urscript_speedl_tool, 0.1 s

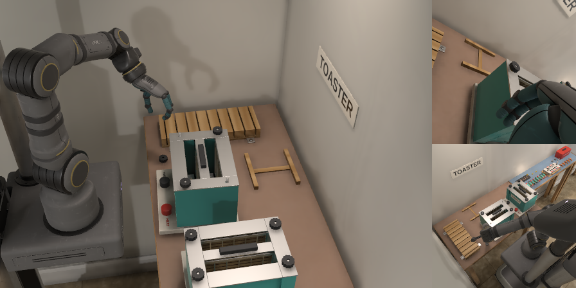R -152 827 1090, 0 100 0, 90 0 -44, 36, tips 13 15 104, 18 63 106, 3 63 106. Base. Camera 1009, 0 65 76, 100 0 0

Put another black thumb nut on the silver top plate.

speedl(in_tool([-0.001, 0.001, 0.225, 0.00, 0.00, 0.00]), a=5)
rq_move(140)
set_thumb([0.000, 0.000, 0.000])
set_index([0.000, 0.000, 0.000])
set_middle([0.000, 0.000, 0.000])
set_base([0.000, 0.000, 0.00])
